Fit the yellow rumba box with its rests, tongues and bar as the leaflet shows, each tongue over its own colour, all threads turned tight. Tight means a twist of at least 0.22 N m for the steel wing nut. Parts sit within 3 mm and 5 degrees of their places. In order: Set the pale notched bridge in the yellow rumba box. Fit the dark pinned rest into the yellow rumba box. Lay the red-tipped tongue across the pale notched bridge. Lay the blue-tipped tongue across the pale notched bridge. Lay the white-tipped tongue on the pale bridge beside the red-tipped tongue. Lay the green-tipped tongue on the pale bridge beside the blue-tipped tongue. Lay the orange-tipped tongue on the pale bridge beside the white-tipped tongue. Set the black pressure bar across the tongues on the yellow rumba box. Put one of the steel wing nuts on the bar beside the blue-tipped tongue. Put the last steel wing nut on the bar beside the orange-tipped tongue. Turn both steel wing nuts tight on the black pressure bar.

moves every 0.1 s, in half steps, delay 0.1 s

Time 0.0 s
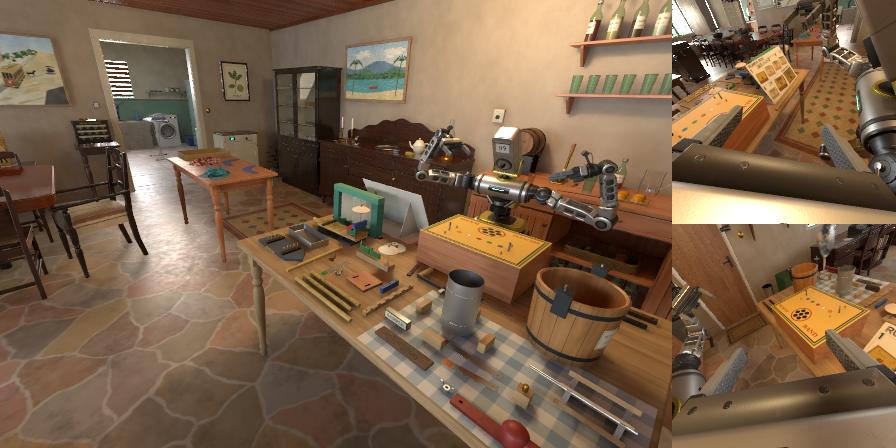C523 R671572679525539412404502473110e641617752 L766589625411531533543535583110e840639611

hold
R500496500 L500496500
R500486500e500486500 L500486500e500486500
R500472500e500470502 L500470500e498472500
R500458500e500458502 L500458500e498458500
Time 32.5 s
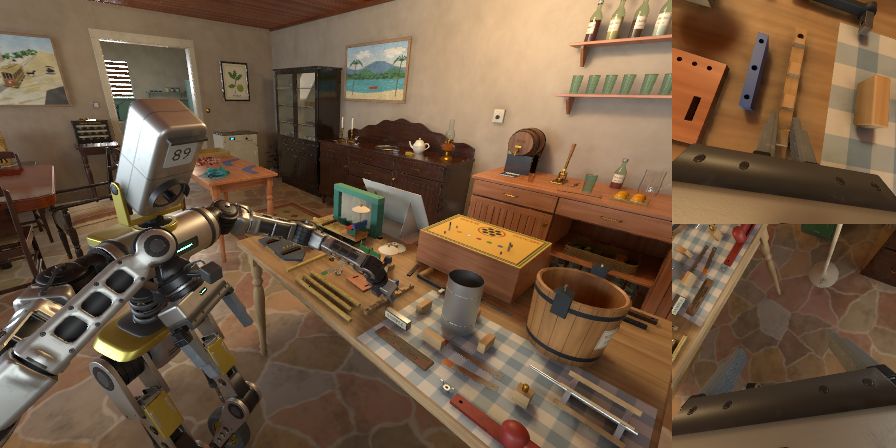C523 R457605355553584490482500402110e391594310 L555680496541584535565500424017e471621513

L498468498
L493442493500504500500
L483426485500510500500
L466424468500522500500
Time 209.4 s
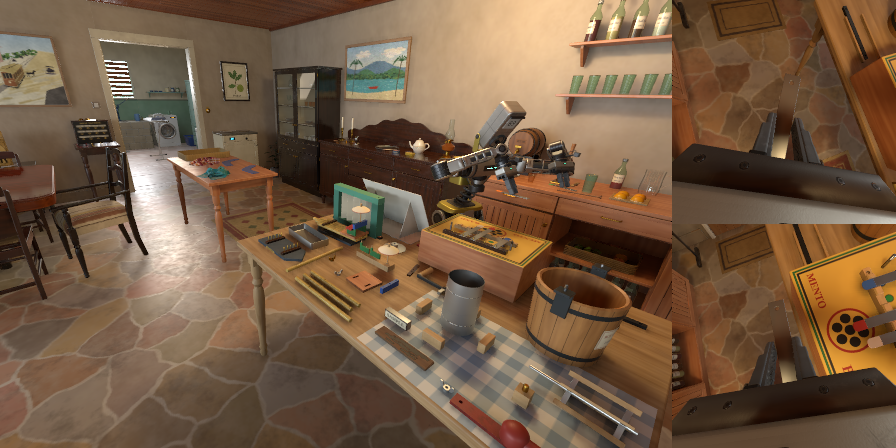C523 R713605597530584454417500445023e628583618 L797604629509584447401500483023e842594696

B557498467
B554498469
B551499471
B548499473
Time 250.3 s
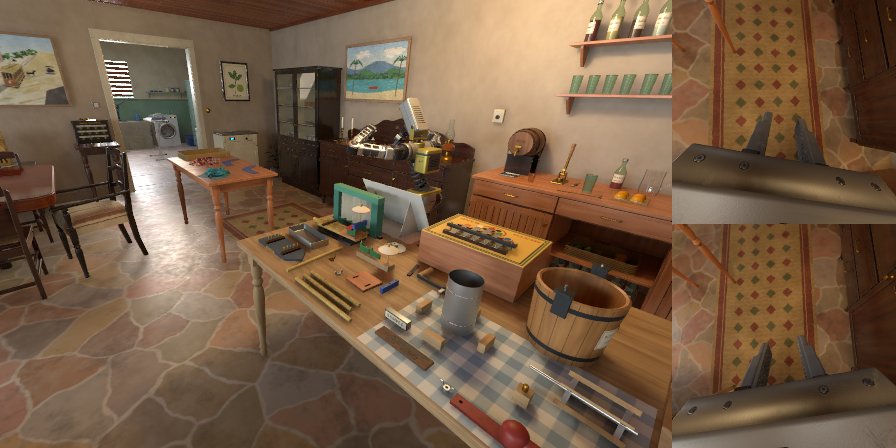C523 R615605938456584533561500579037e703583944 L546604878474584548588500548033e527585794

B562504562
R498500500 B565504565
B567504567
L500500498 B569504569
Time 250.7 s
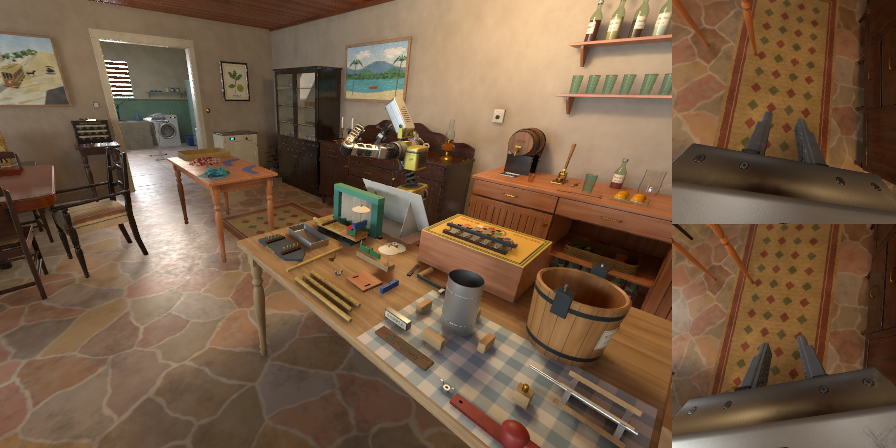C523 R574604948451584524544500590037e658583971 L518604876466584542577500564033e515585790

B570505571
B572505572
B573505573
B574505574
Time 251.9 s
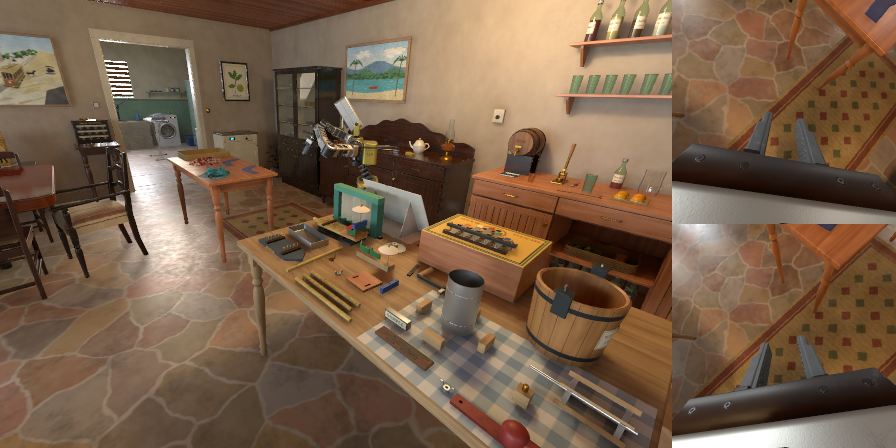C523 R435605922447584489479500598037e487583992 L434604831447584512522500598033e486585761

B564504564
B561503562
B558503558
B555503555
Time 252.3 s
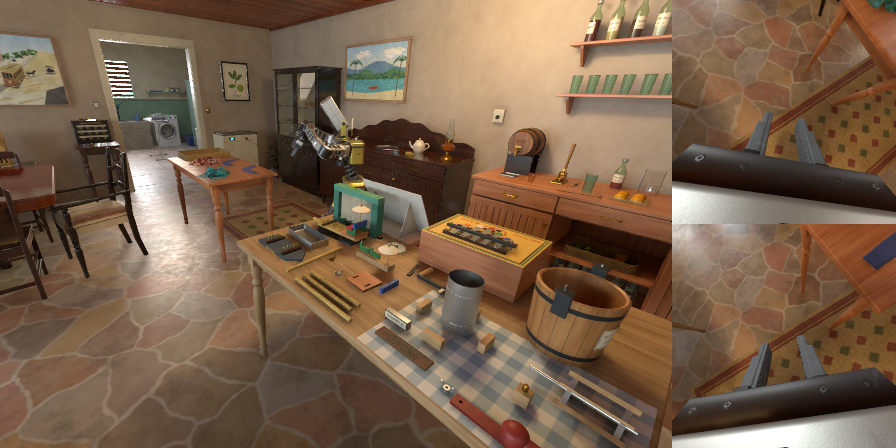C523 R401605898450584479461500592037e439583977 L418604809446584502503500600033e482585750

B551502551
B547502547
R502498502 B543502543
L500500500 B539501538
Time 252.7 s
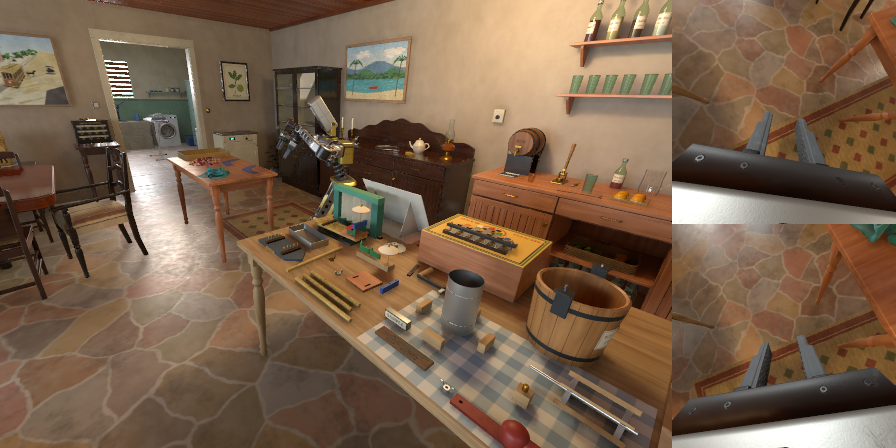C523 R379605876453584472448500585037e405583959 L408604790446584494488500599033e480585741

B534501534
B529501529
B524501525
B520500520
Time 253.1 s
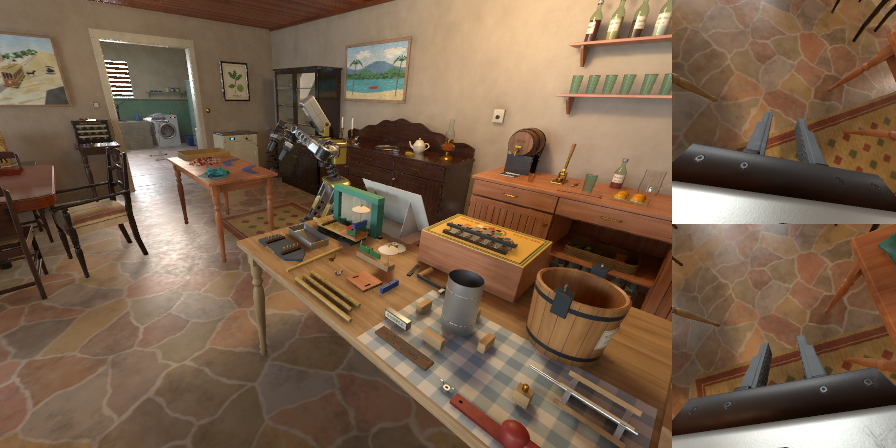C523 R366604860456584467440500580037e385583946 L404604777447584489479499598033e480585735

R500500502 L500500502 B515500514
R501500504 B509500509
B504500504
B503500502
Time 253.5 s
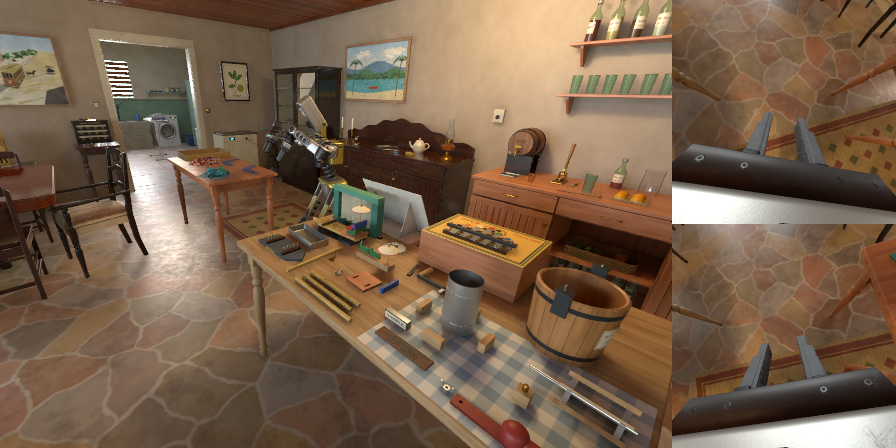C523 R362604855457584466438500578037e378583941 L402605773447584487476500597033e479585733

B506500502
L498500500 B511500503
B517500505
B523500507
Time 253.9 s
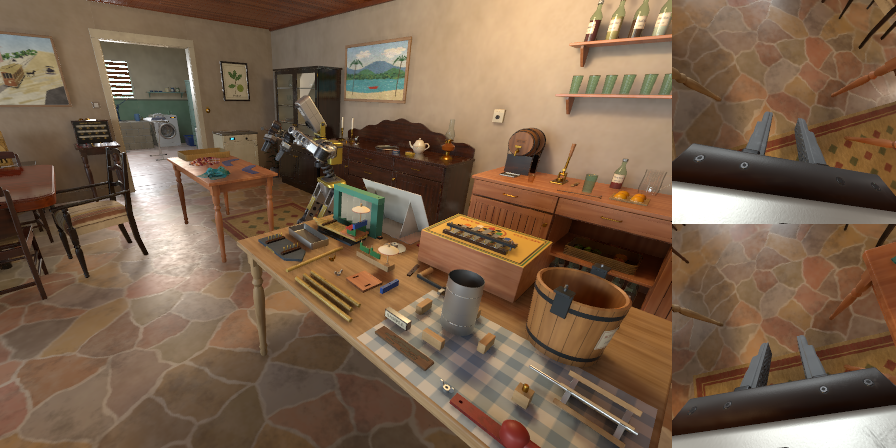C523 R359604852457584466437500578037e374583938 L399604770447584487475500597033e476585731

B529500509
B533500510
B538500512
B542501513
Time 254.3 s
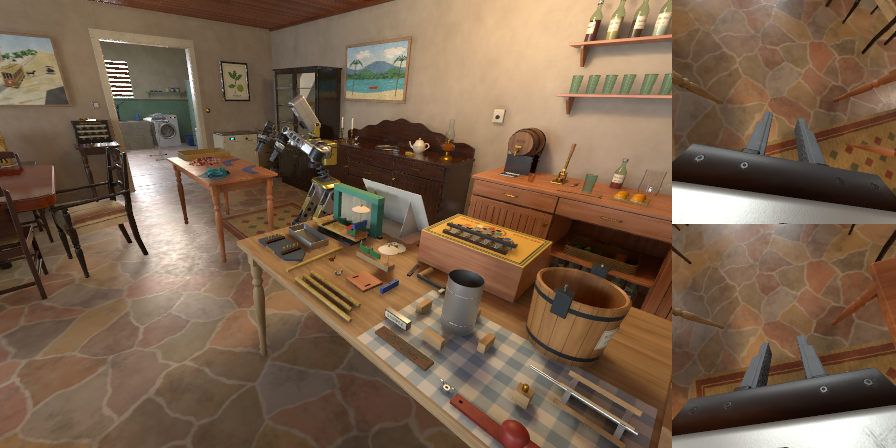C523 R346604842458584464435500576037e359583929 L389604762448584485472500596033e468585725

B546501514
B550501516
B554501517
B558501518
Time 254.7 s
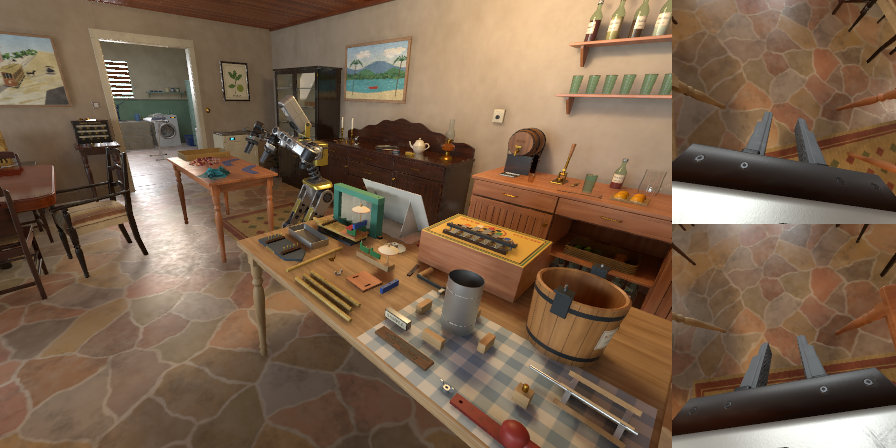C523 R328604825460584462431500573037e336583913 L375604747448584483468500595033e455585714

B561501519
B564501520
R500500498 B566501520
B569501521
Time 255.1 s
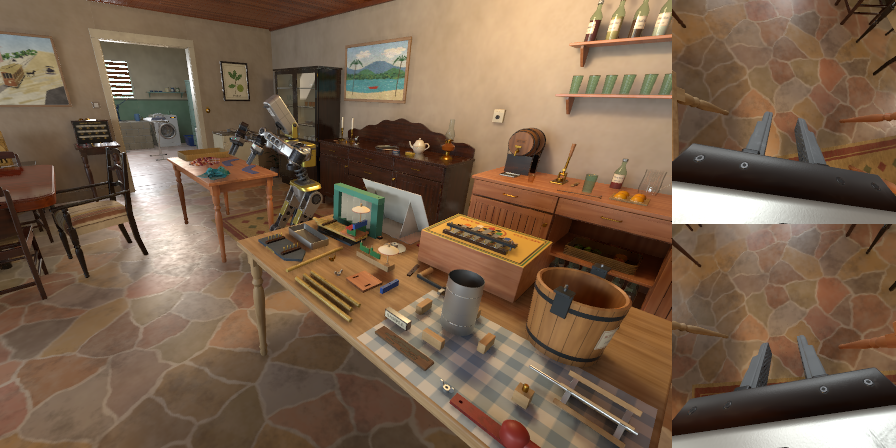C523 R306604803463584460427500569037e309583891 L357604728450584480462500593033e439585700

B571501522
B572502523
B573502523
B574502523
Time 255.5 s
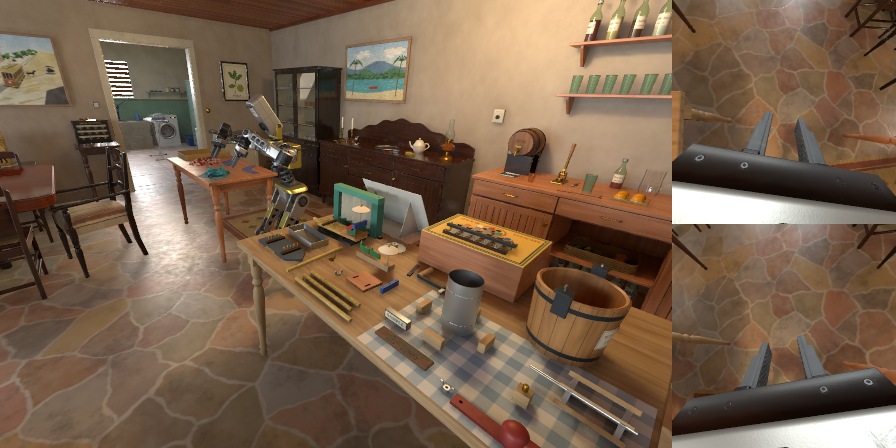C523 R283604777465584458423500563037e280583864 L339604705451584476456500590033e423585683

B574501523
B574501523
L502500500 B573501523
B573502522
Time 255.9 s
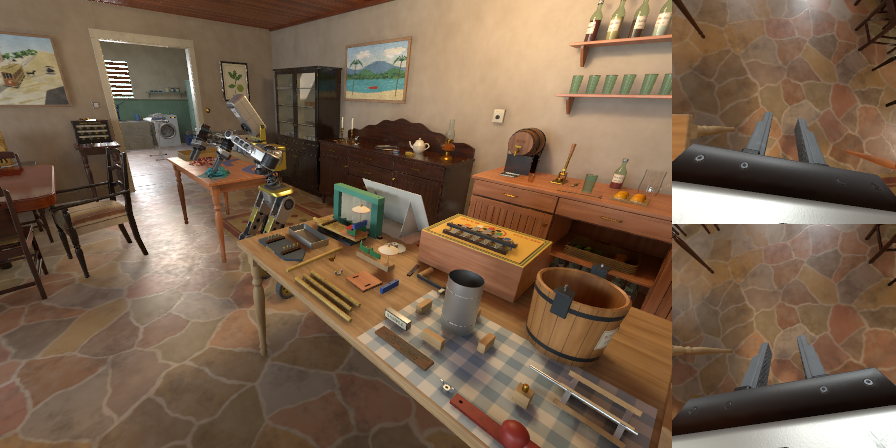C523 R260604748468584455418500558037e251583835 L322604681453584473450500586033e407585664

B571502522
B570502522
B568501521
B565501520
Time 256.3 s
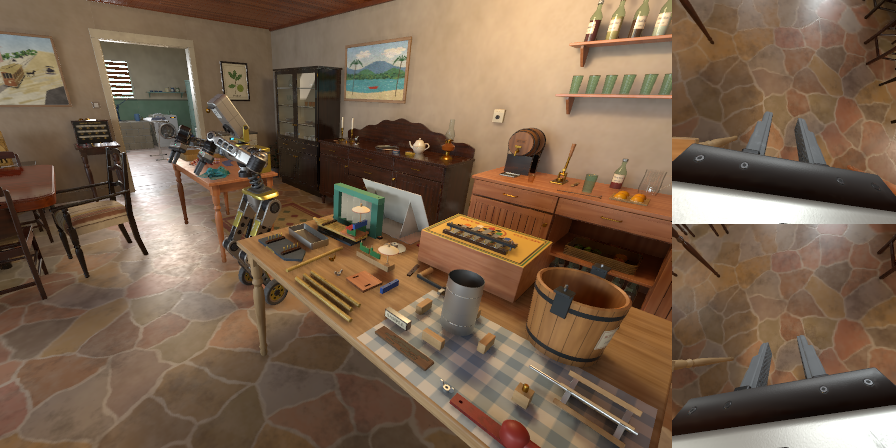C523 R242604719471584453415500552037e227583805 L307604656455584470444500583033e393585645

B562501520
B560501519
L500500500 B557501517
L498500500 B553501516
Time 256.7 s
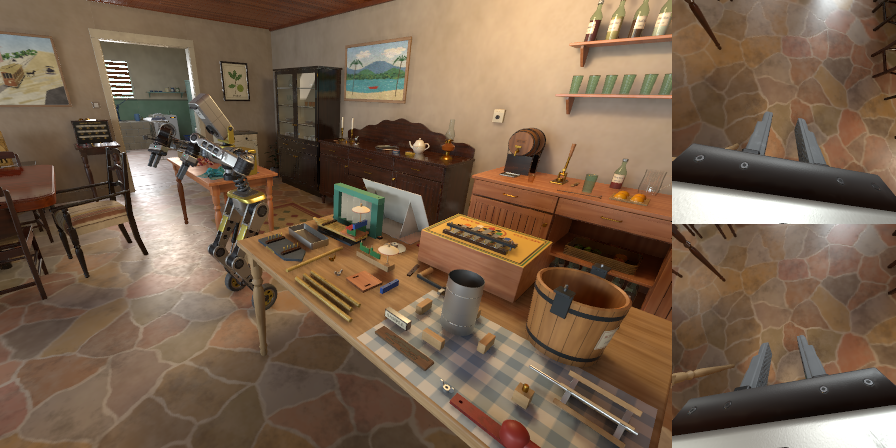C523 R227604693474584452412500547037e207583779 L296604634457584467439500580033e382585628

R500500502 B548501515
B544500514
B540500512
B535500511
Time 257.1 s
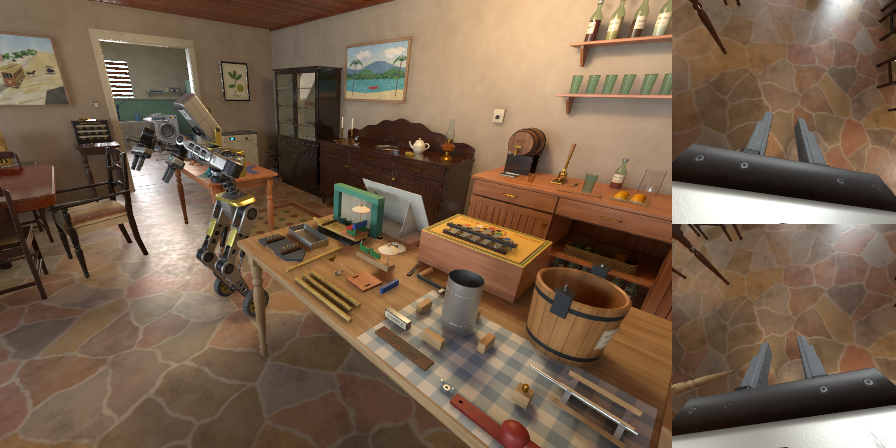C523 R216605674476584451410500543037e193583758 L288604617458584466436500577033e375585615

B530501510
B525500508
B521500506
B515500505
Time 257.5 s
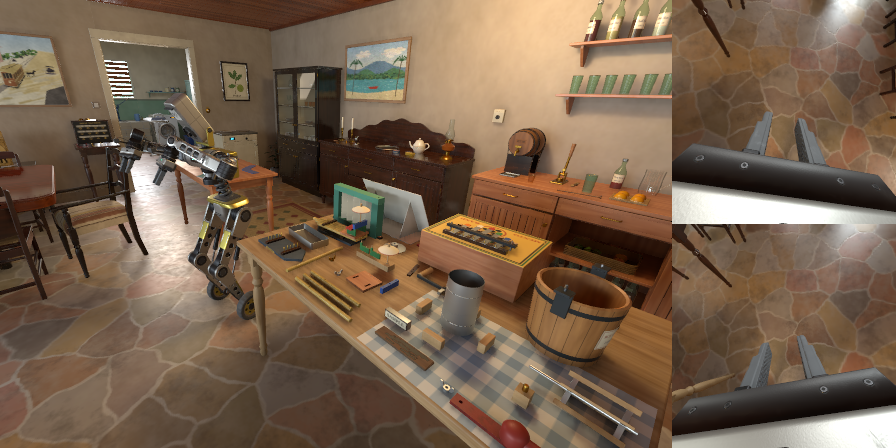C523 R211605662478584450409500541037e185583746 L284604607459584465434500575033e371585607

B510500503
hold
B503500502
B506500505
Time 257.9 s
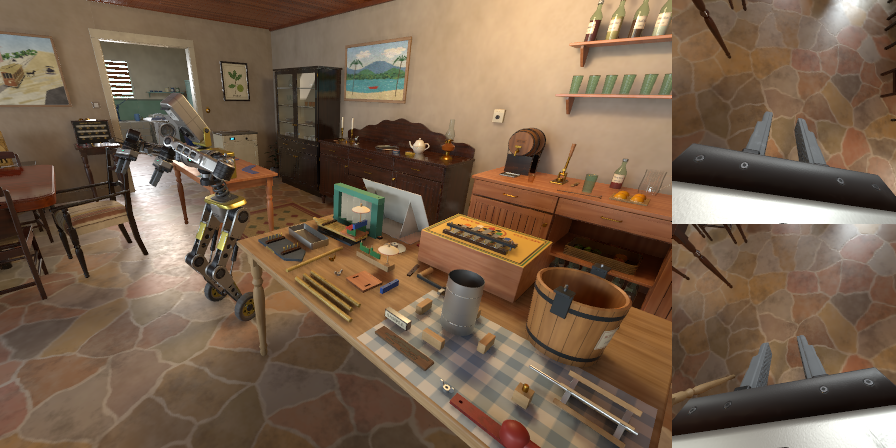C523 R210604659478584450409500541037e184583743 L283604605459584464434500575033e370585606

B513500509
B519500514
B524501518
B529501522
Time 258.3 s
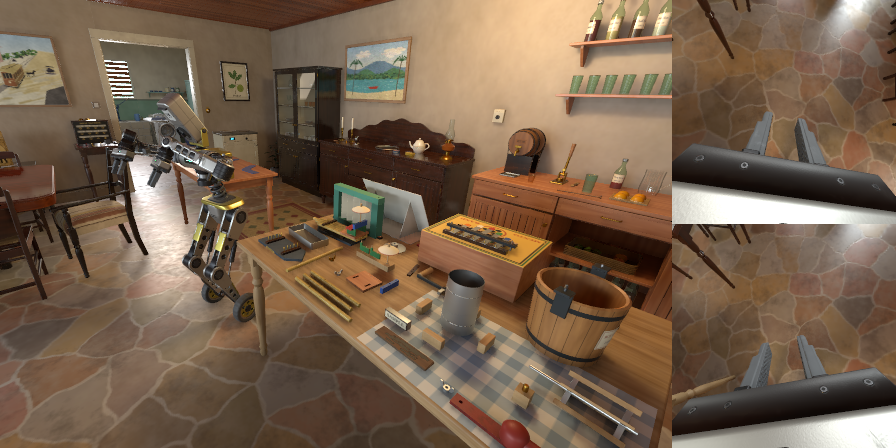C523 R208604649480584449407500537037e179583732 L283604598461584463431500572033e370585602

B535501525
B540501529
L500502498 B545501533
R502500498 B549501536
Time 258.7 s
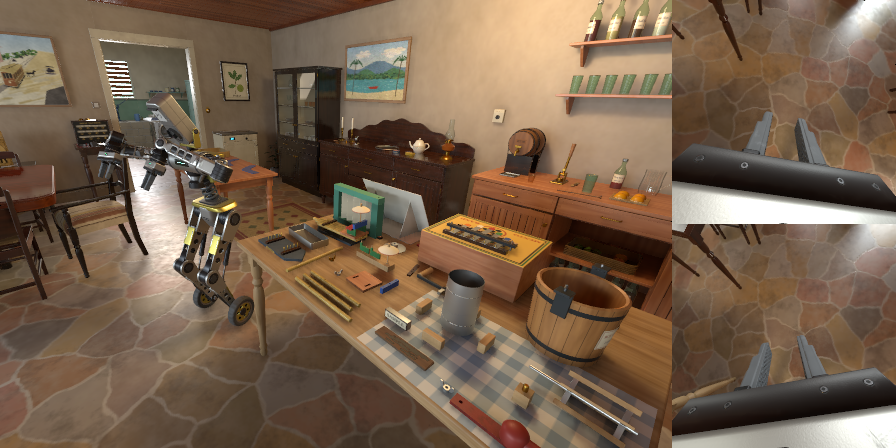C523 R205604626484584447404500529037e169583706 L285604582464584459425500566033e371585593

B553502539
B556503542
L502500500 B560503545
B563502547
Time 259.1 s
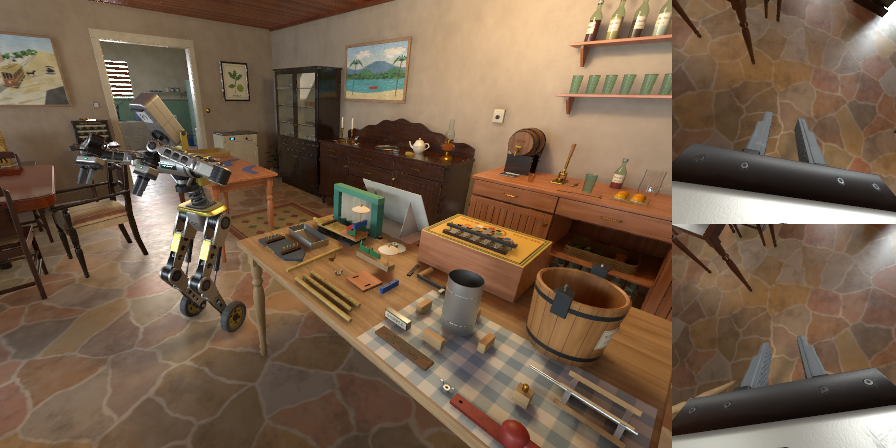C523 R205604593491584446401500516037e158583667 L289604559469584455417500556033e373585582

B566503549
B568503551
B570504552
B572504553
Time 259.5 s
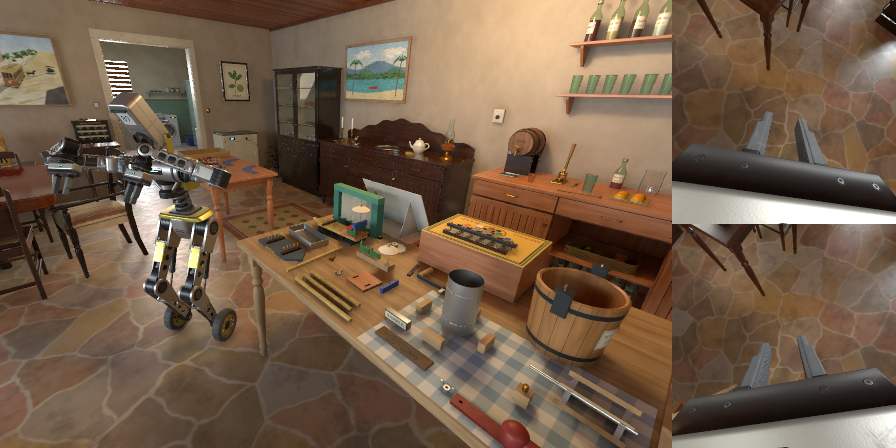C523 R210604553500584445400500501037e153583619 L299604533477584451409500542033e378585568

B573504554
B574503555
B574503555
B573504555
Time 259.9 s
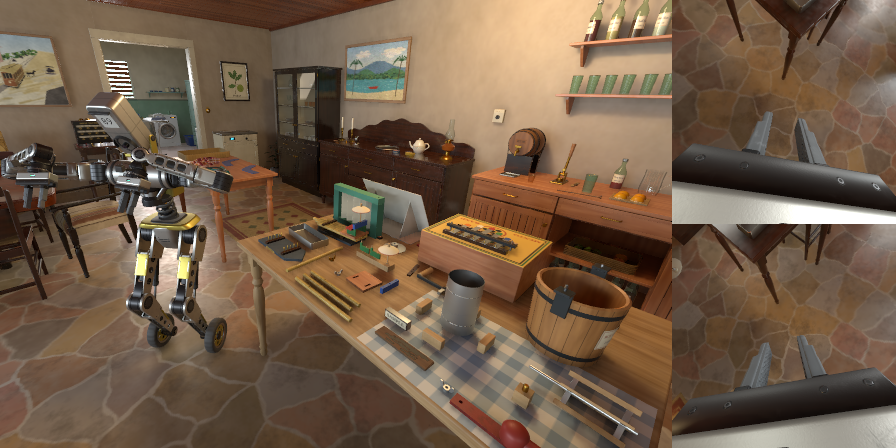C523 R222604511509584446401500484037e154583567 L313604506485584448404500527033e385585553

B572504554
B572504553
B570503552
B568503551
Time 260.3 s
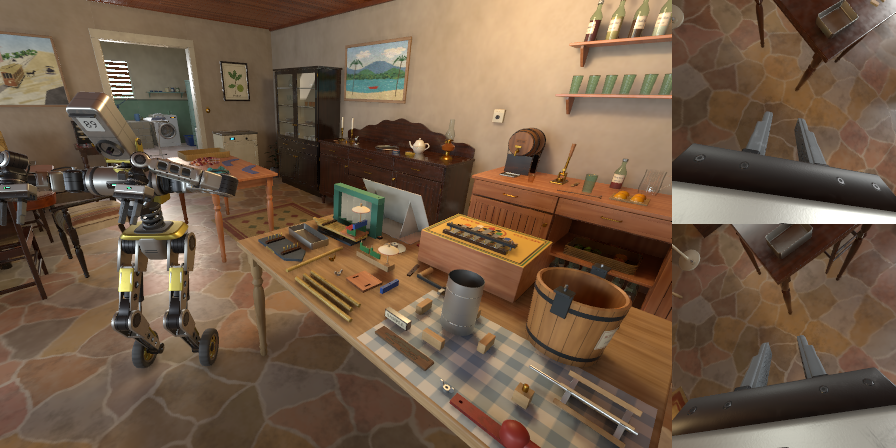C523 R241605472517584448405500469037e165583517 L331604482494584446401500511033e395585541

B566503549
B563503547
B559503545
B556502542
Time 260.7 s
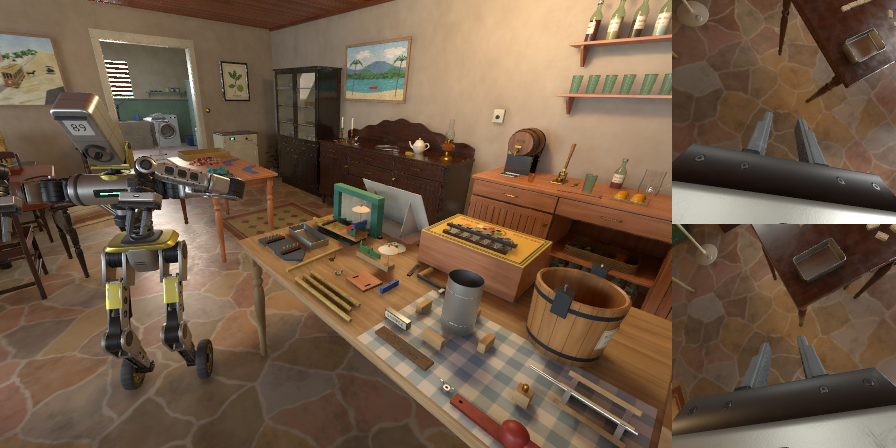C523 R262605441525584451411500455037e181583475 L351604464502584446400500496033e405585532

B552502539
B548501535
L500500500 B544501532
B539501529
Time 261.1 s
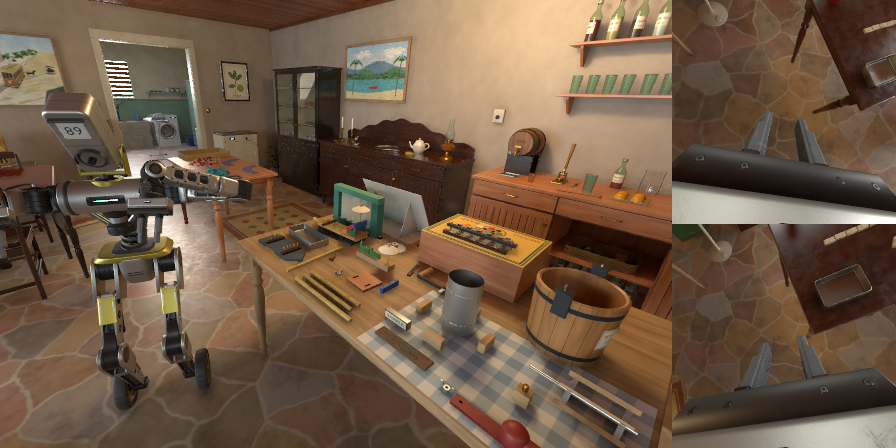C523 R282605420530584454416500446037e197583444 L367604452508584446401500485033e414585525

B533501525
B528501521
B523500517
R498500500 L498500500 B518500513
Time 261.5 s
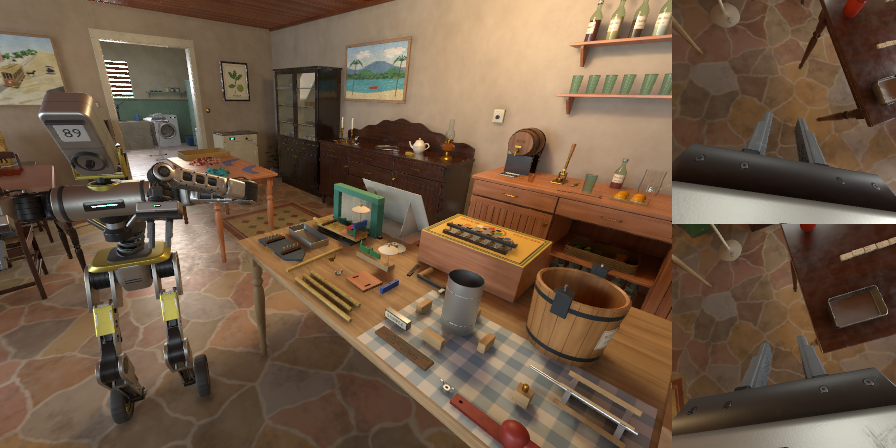C523 R295605408533584456420500440037e209583426 L377604446511584447402500479033e419585522

B512500509
B506500505
B505500506
B512500519
